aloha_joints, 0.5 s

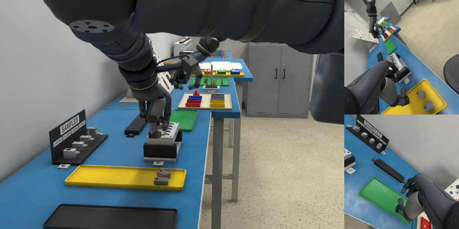R joints 69 69 -70 107 70 -57 21, 554 -306 109, 0 0 -100, 94 33 0, 6, tips 17 32 107, 18 62 108, 7 43 74, -10 40 66, -22 39 59. L joints 100 50 -113 119 99 -38 -17, 432 93 88, -1 -1 -100, -21 98 0, 23, tips 17 -21 107, 17 -73 107, 7 -43 74, -10 -40 66, -22 -39 59. Torso joints 689. Base. Camera 73 739 331, 44 -86 -26, -89 -45 -1
[1.740, 0.876, -1.966, 2.071, 1.734, -0.655, -0.297, 0.24, 0.017, -0.021, 0.107, 0.017, -0.073, 0.107, 0.007, -0.043, 0.074, -0.010, -0.040, 0.066, -0.022, -0.039, 0.059, 1.203, 1.200, -1.230, 1.871, 1.225, -0.991, 0.372, 0.06, 0.017, 0.032, 0.107, 0.018, 0.062, 0.108, 0.007, 0.043, 0.074, -0.010, 0.040, 0.066, -0.022, 0.039, 0.059, 0.689, 0.000, 0.000, 0.000]

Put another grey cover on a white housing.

[1.488, 0.872, -1.725, 1.862, 2.102, -1.169, -1.343, 0.24, 0.017, -0.020, 0.107, 0.017, -0.073, 0.107, 0.007, -0.043, 0.074, -0.010, -0.040, 0.065, -0.021, -0.039, 0.058, 1.202, 1.200, -1.225, 1.871, 1.228, -0.995, 0.369, 0.06, 0.018, 0.032, 0.107, 0.018, 0.062, 0.108, 0.007, 0.043, 0.074, -0.010, 0.041, 0.066, -0.021, 0.039, 0.059, 0.687, 0.000, 0.000, 0.000]
